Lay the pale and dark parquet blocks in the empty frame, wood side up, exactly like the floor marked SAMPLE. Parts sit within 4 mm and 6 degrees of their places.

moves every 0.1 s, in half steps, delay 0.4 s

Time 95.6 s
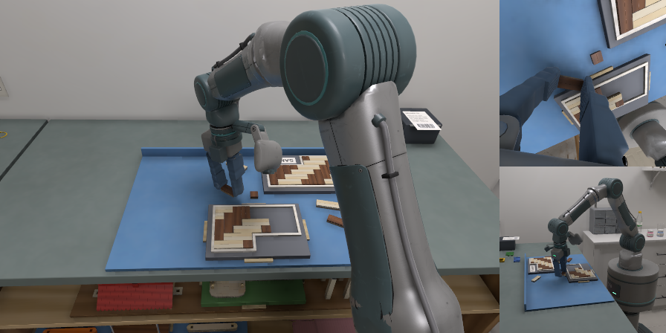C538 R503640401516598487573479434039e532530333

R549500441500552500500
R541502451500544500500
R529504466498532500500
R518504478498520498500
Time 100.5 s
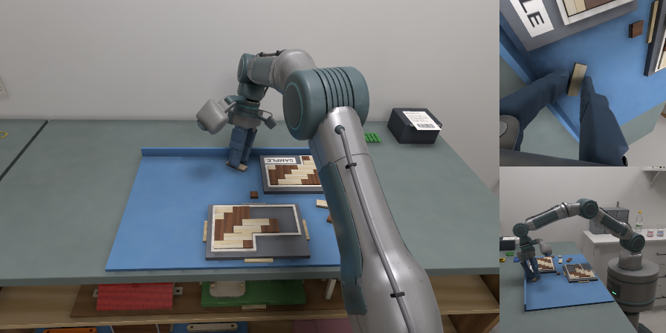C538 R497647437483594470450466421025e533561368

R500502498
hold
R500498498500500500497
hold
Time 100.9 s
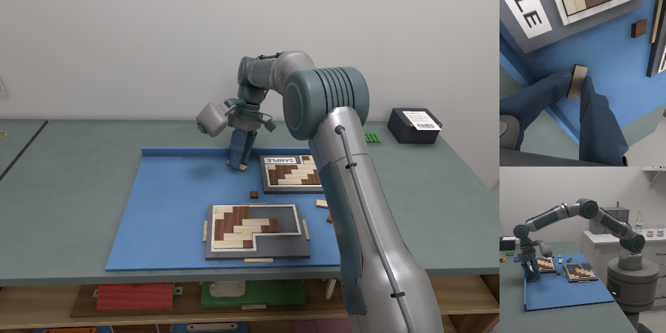C538 R497649437482594470449466421020e533561368

hold
hold
hold
hold
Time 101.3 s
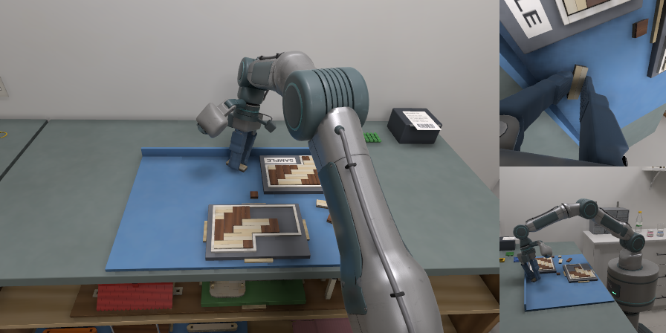C538 R497649437482594470449465421018e533561368

R500498496
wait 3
R500486498
R502474494500498500500
R508464474502490500500
R519462448502482500500
R529470418500474500500
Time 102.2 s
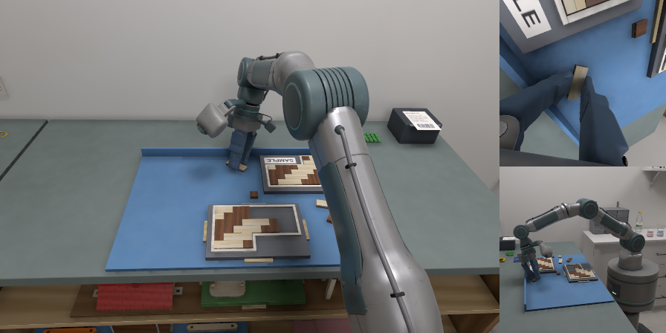C538 R497649437482594470449465421018e533561367

R538482401498468500500
R540492395500464500500
R540496393500462500500
R540498393498462498500
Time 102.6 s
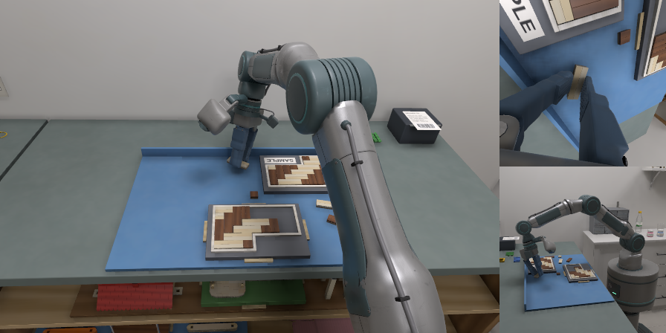C538 R500642430485594470457466416018e535550359

R540498395498464498500
R538502405498468498500
R531504421498472498500
R521506444498480498500
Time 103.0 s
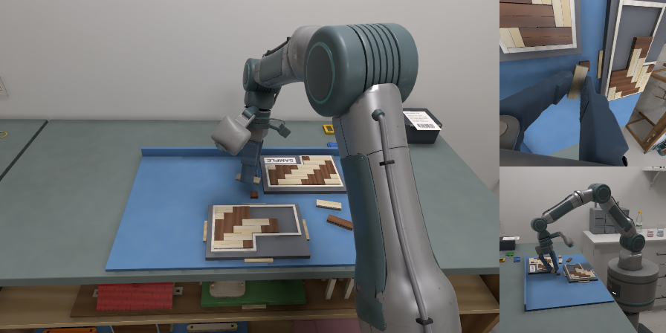C538 R508641407493594467481466408018e538536345

R513504466498488500500
R506502484
hold
R502498498500500498500
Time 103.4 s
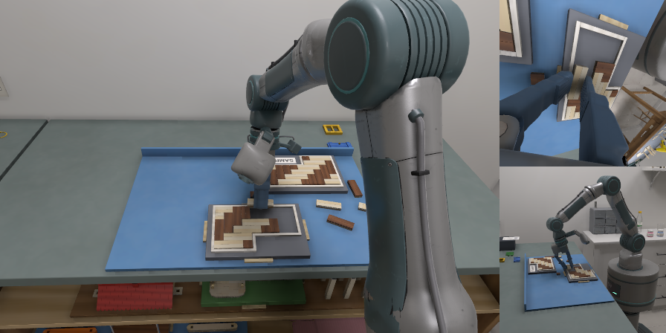C538 R515641389501594466501466406018e540529334

hold
R500498498
hold
R500500498
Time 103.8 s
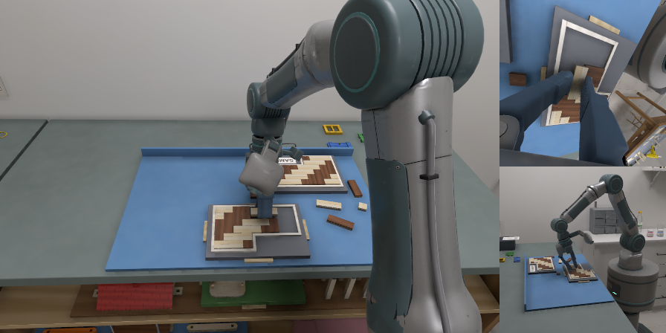C538 R516642386502594465505465406018e540528333

R500502500500500502500
R500506500
R502506498
R500504496
R500500494502500500503
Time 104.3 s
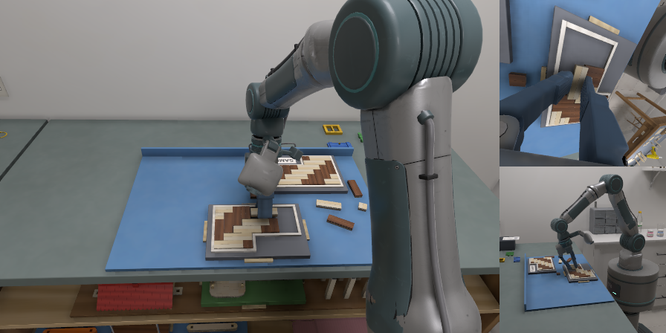C538 R516643386503594465504465406018e540528333

hold
R500498496
hold
hold
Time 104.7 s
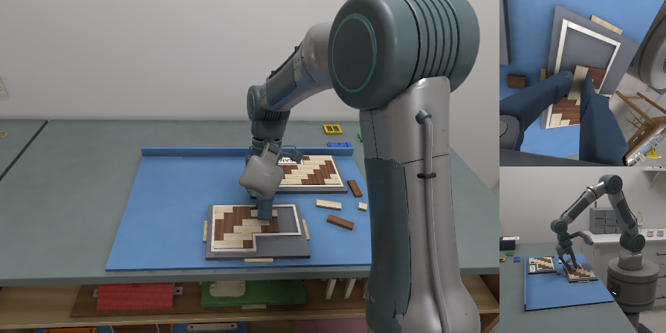C538 R516644386502594465505465406018e540529333

hold
hold
R500486498
R500476502
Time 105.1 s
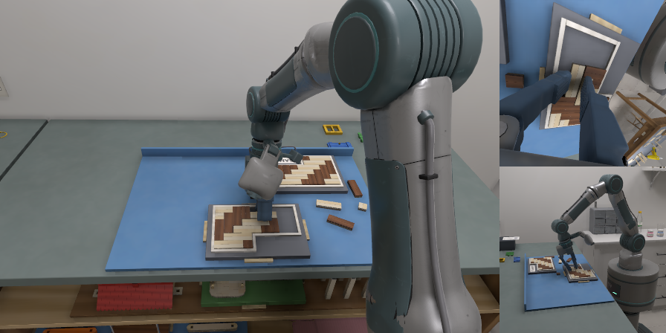C538 R516644385502594466505466406021e540528333

R498474518
R493482538500500500504
R489490562
R487498574
R487506572
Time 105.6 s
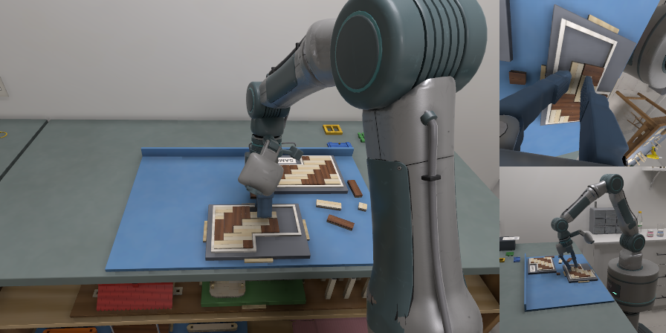C538 R516640387502594466505466406021e540528332

R489514560500500500500
R493518540
R496520524
R498512510
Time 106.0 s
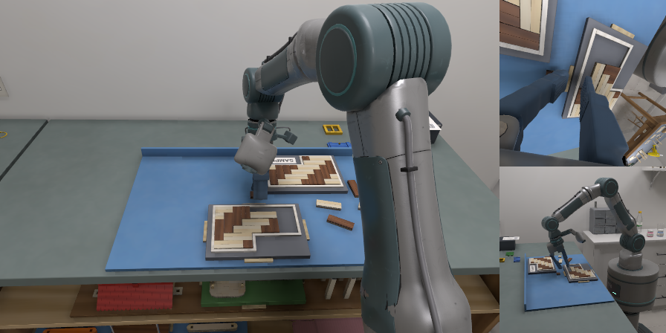C538 R513640400502594466505465406025e538533340

hold
hold
hold
R500504494
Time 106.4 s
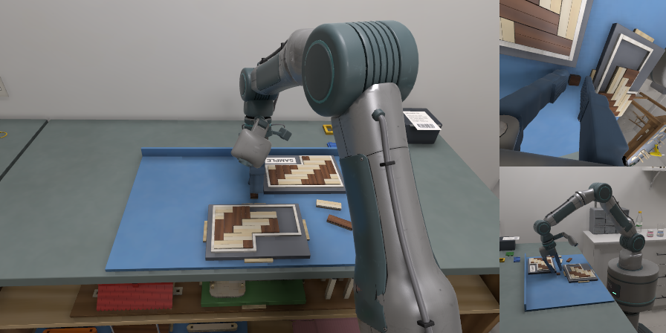C538 R512644408503594465505465406025e536540349

R500512490
R502514492
R502512494
R500510496
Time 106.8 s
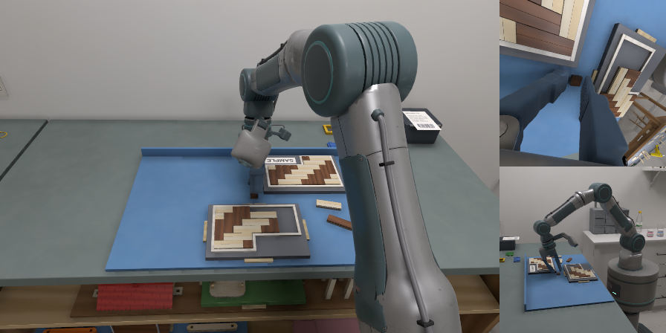C538 R512644408502594465505465406025e536540349

R500506498500500500495
R500504498
R500504498500500500492
hold
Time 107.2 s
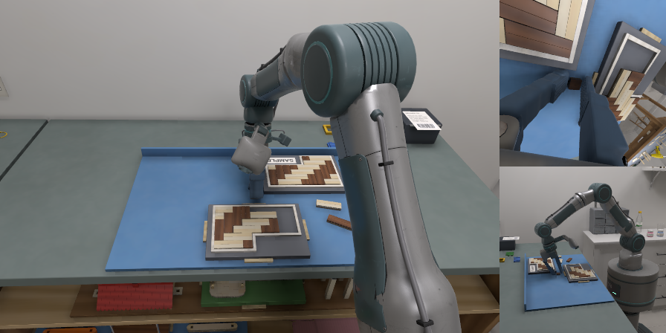C538 R512648407502594465505465406025e536540349

hold
hold
R500488498
R500474494
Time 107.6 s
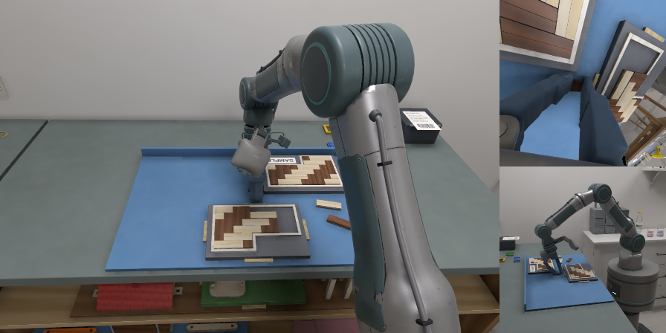C538 R512649407503594465505465406018e536541350

R500464476
R501462454
R501472438
R501488436
R501500450
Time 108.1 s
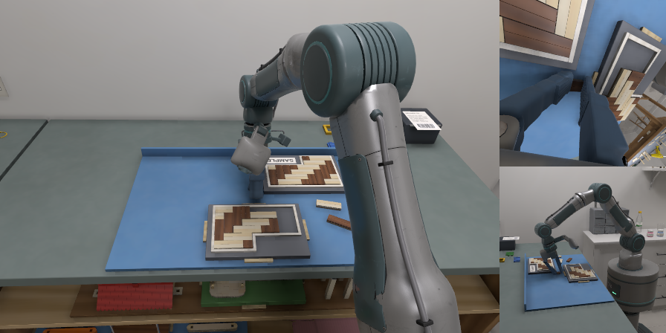C538 R512646406502594466505465406018e536538347

R501504468
R500502484
hold
hold
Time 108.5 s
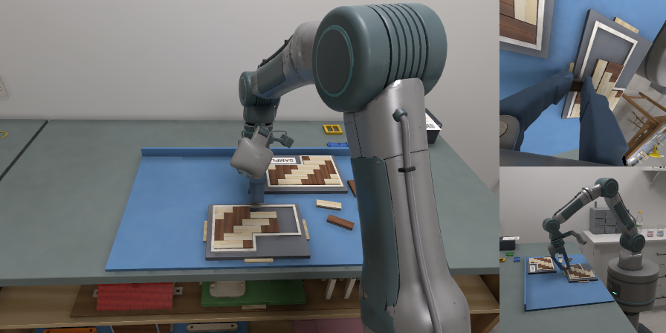C538 R512641395502594466505466406018e537532339

hold
R502502498
R502504498500502500500
R502506498
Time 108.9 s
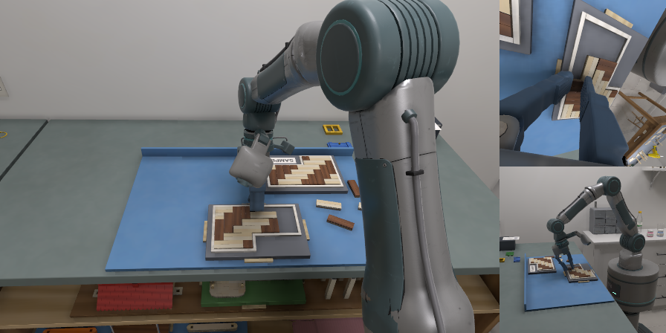C538 R512642391502594466505466406018e538531337

R500504498
R498502494
R498498492
hold
hold
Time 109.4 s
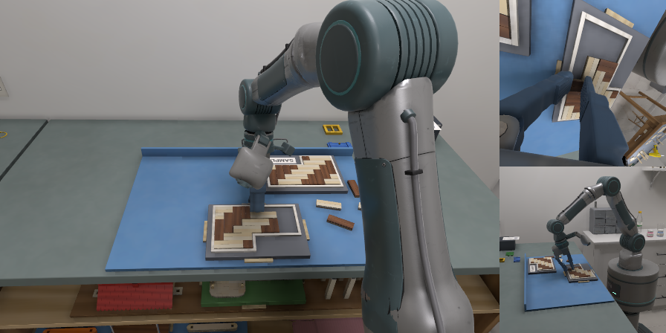C538 R512643391502594465504465406018e538531337

hold
hold
R500498498500500500503
hold
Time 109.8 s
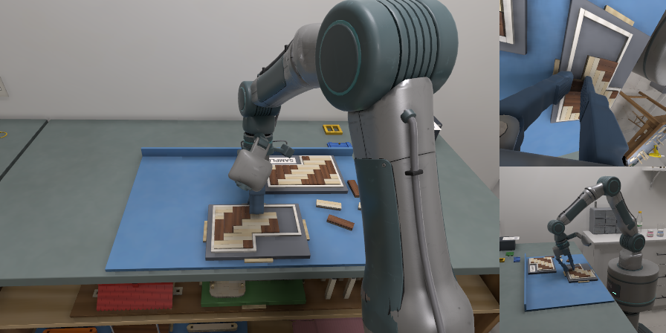C538 R511644390502594465504465406018e537531337

hold
R502498498
hold
hold
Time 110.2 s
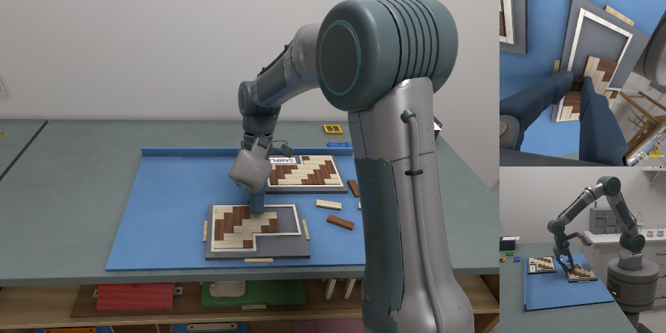C538 R511644390502594465504465406021e537531337

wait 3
R500486498502498500500
R504476498502496500500
R528476496502484500500
R556484495504470500500
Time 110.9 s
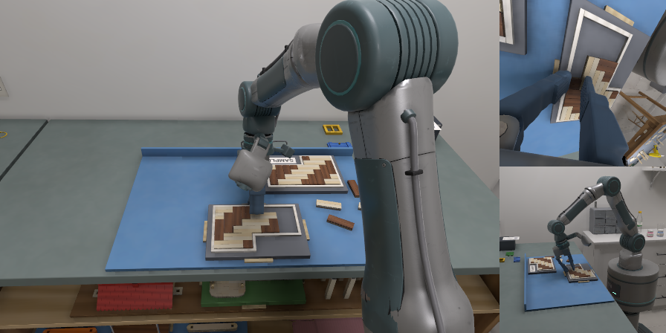C538 R511644390502594465504465406021e537531337

R588490491508454502500
R608494488508444502540
R618496488510438502540
R620498490510436502540
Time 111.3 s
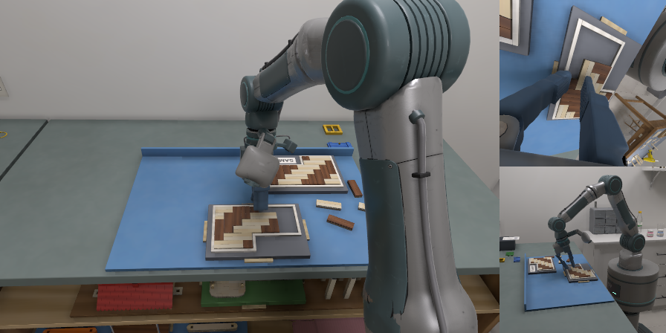C538 R517640390506595468515467407021e540528333

R620498490508436504529
R616500490508438504500
R604504490506446504500
R586508491504454502500
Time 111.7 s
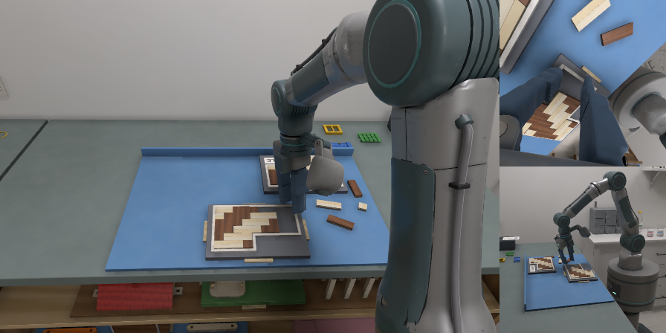C538 R541639388514597479555475421061e548523323

R562514495504466502500
R538514497504480500500
R518508496502490500500
R504502498
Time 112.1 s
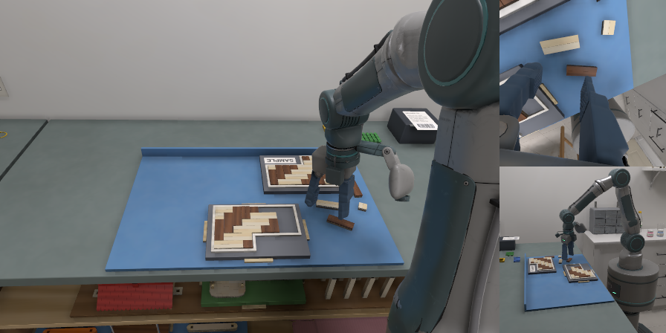C538 R564640386516598489584481449064e555520316

R500498498500500498500
hold
hold
R500506498
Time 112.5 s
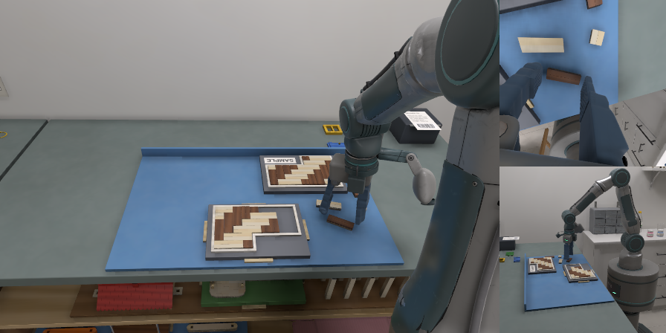C538 R569643386516598492589483457064e557520315

R500516500
R500520500
R498516498
R498510498
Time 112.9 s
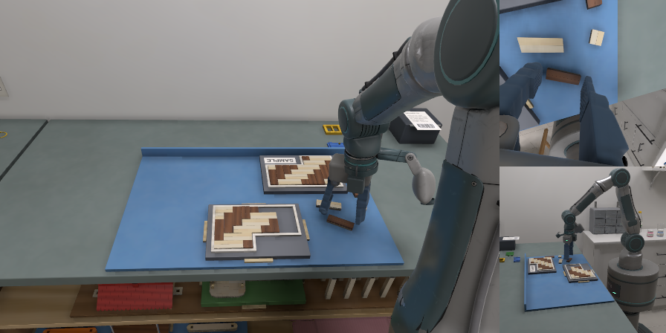C538 R569643386516598492588482457064e556520316

R500506498
hold
hold
R500498498502500500494
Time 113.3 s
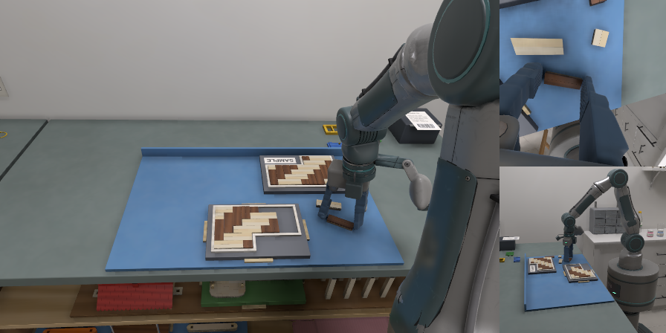C538 R569647386516598492588482457064e557521319

hold
hold
hold
hold
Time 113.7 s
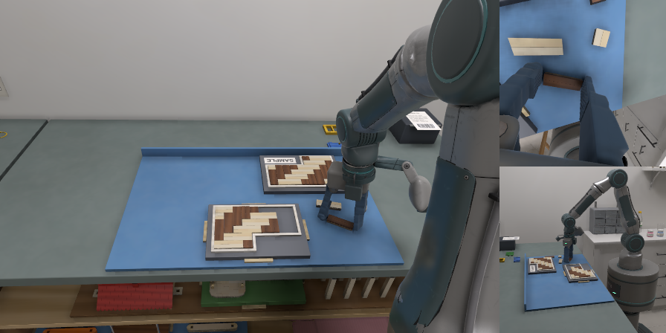C538 R569648386516598493588482457064e557521319

hold
R498486498
R496472498500504500500
R480464494500516500500
R460462489500528500500
R438472483500544500500
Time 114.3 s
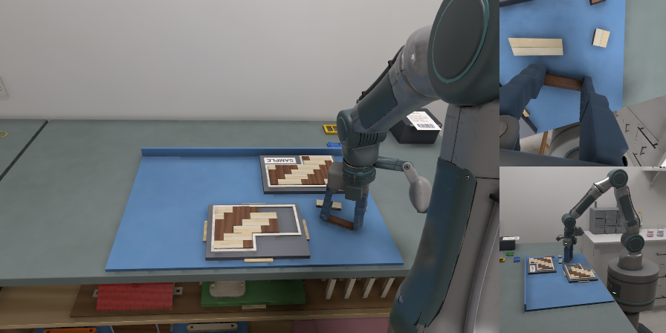C538 R569648386516598493588482457060e557521319

R422484481500558502500
R416494481500562502500
R416498479498562502500
R416500479498562502500
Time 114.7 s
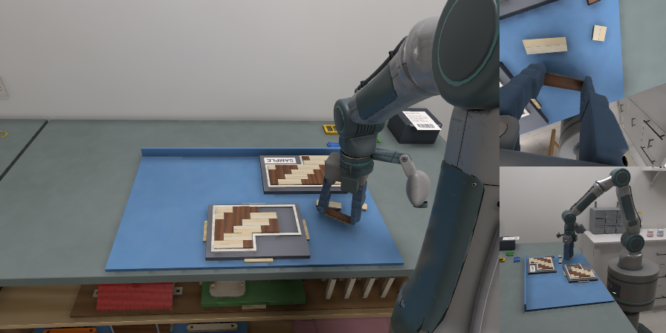C538 R563641385515598491581482444060e555519314

R416500481500562502500
R424502481500556502500
R438504483500546502500
R458506487500532502500
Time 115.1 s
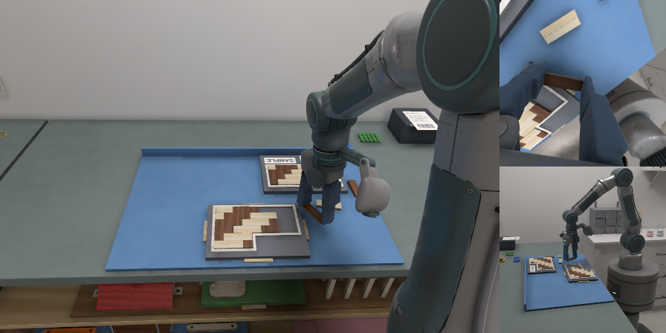C538 R545640381510598485547482414060e551520314

R474506492500520504500
R488504496500510502500
hold
R498498498500500502500
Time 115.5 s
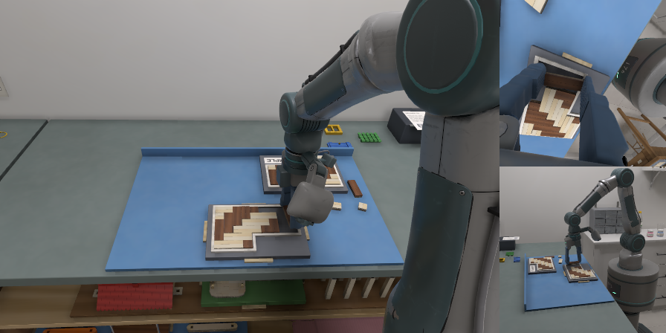C538 R532640378505598483514482403060e548520314

R500498498
hold
hold
hold
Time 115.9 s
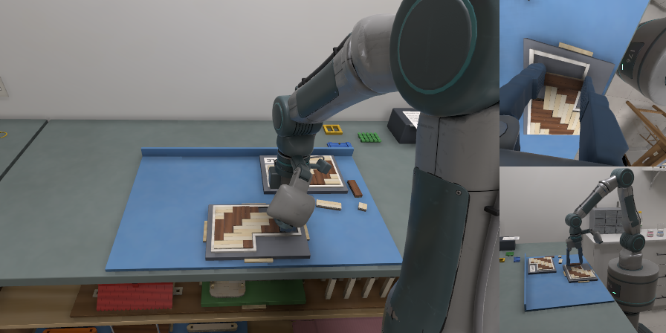C538 R528641377502598482505482402060e548520315

R500500498
R500504500
R500510500
R502514498
R500510496
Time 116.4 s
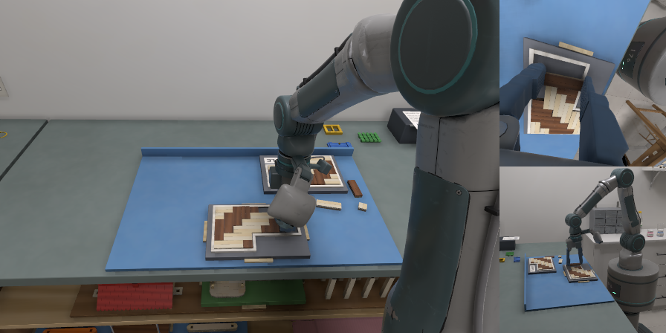C538 R528642377501598482505482402060e548520315

R498502496500500498504
R498498496
hold
hold
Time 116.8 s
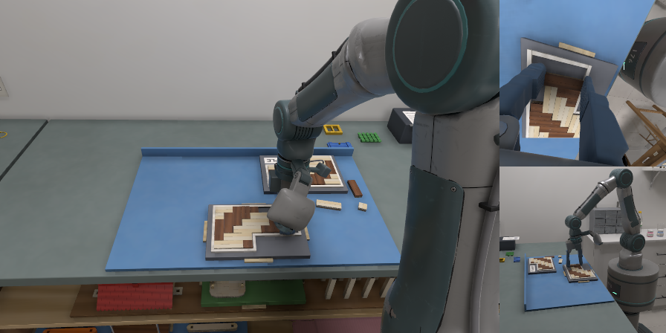C538 R528644377502598482505482402060e547521316

hold
hold
hold
R500488498500500502500
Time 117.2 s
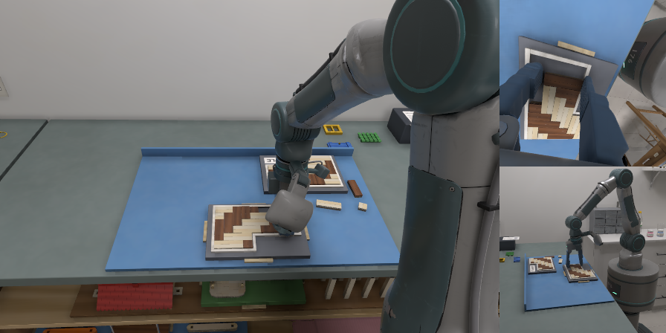C538 R528644376502598482505482402064e547521316

R504476500500500502461
R526472508498506502500
R552476521496512500500
R579486535492518500500
R597494544490520500500
R607498546490522500500
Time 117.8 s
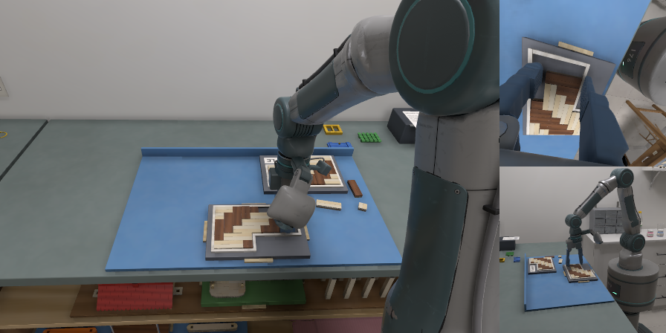C538 R530641377501598482504482402054e548520315

R609498546492524500500
R607498546492524500500
R605500546490524500500
R593508540492520500500
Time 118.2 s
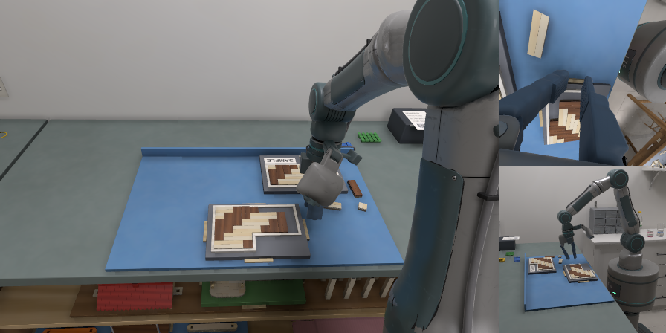C538 R549639386497597475490475404025e554522323

R579516533494516500500
R556518523496512500500
R534520515498508498500
R514512504
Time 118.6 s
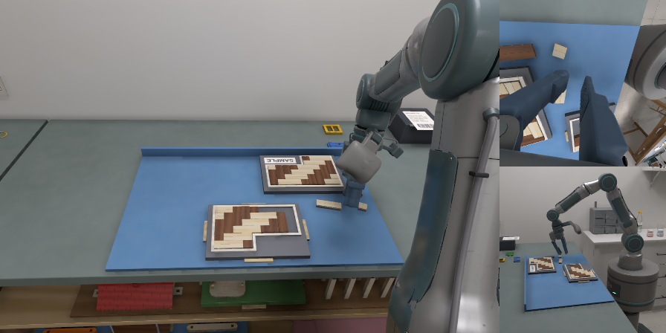C538 R571640396490595469474468409025e564528335

R502502500500500498500
hold
R498498498
hold
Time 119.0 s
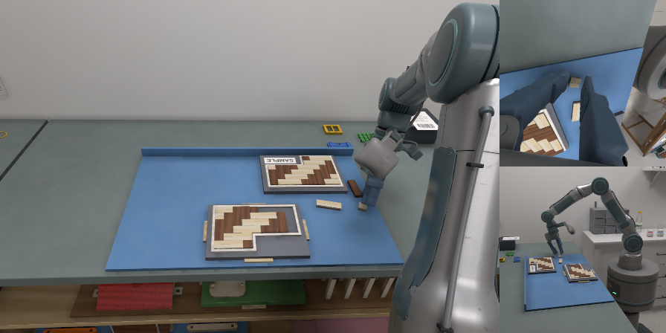C538 R580644400488594468468466412025e569533341

hold
hold
R496496498
hold
R498498498
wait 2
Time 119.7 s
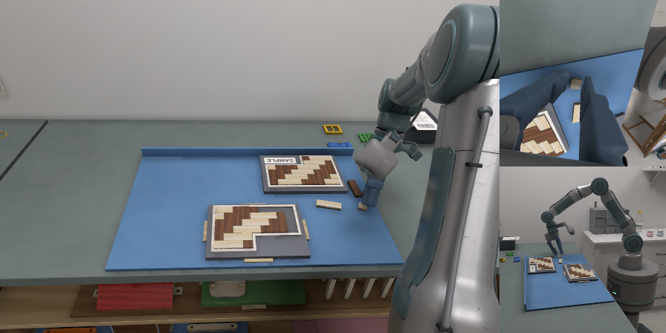C538 R580644400489594468468466412025e569533341

R498504494
R496510490
R496514490
R498512496
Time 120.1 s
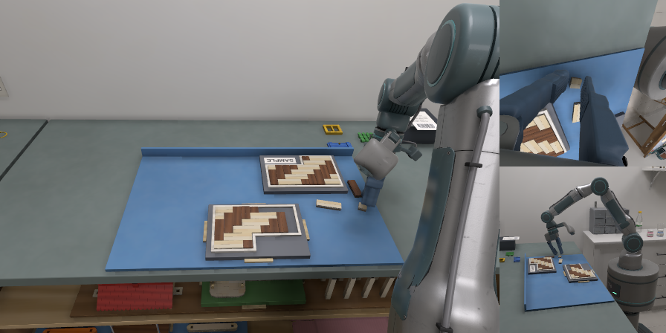C538 R580644400489594468468466412025e569533341

R500510498
R498506498500500500496
R498502496
R498502496
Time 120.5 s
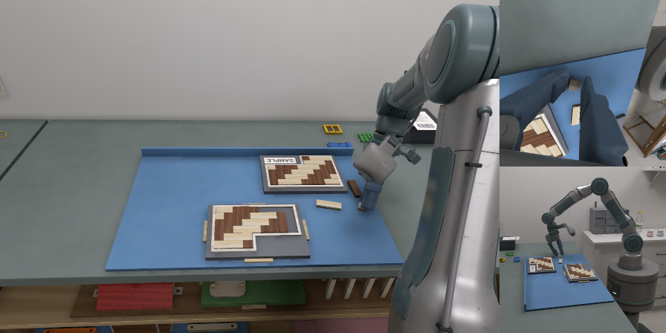C538 R579647398489594468468466412025e569533342

hold
hold
R500498498500500500496
hold
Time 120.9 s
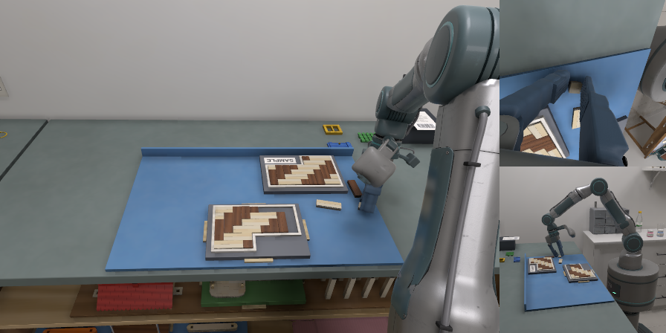C538 R579648398489594468468466412021e569533342

hold
R498498498
hold
hold
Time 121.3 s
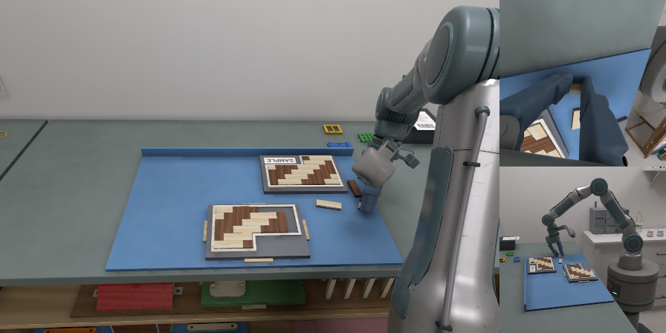C538 R579648398489594467468466412018e569533342

R498486498
R494474496500502500500
R476464488500516500500
R450462477500532500500
R423472465500550500500
R405484458500564500500
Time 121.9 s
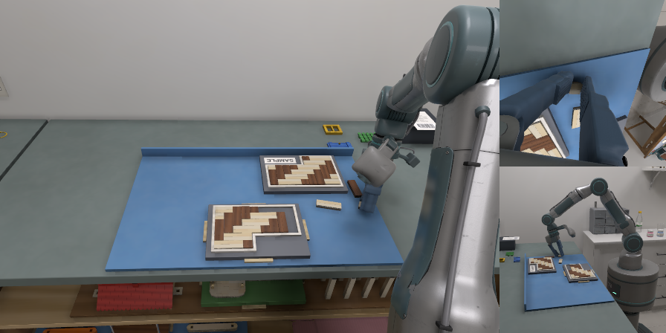C538 R579646398489594467468465412018e568533341

R397492454500570502500
R395496454500570502500
R395498454500570502500
R397498454500568502500
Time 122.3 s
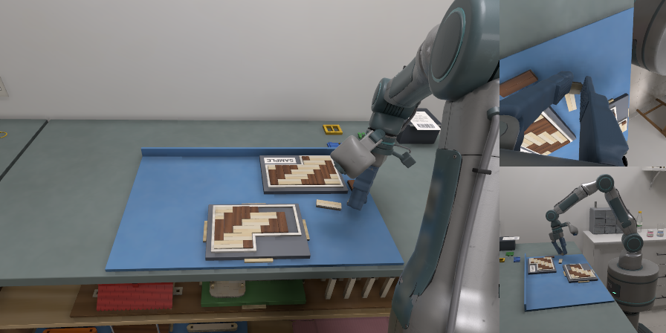C538 R564641392479594473439466428018e564526331

R409500458502560502500
R423502465502552502500
R444506477500538502500
R466506485500522502500
